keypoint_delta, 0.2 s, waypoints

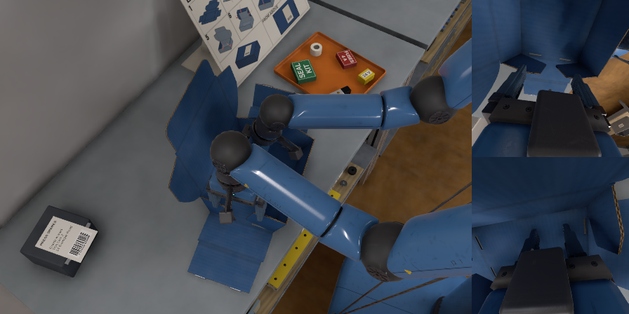R -5 1000 628, -28 96 10, 34 0 94, 50. L -30 925 452, 3 100 -1, 94 -3 -35, 93. Base. Camera 1818, -3 85 53, 100 4 0

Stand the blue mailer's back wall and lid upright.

R499518504500501496503500504 L500513501476500508527501489 B500500500
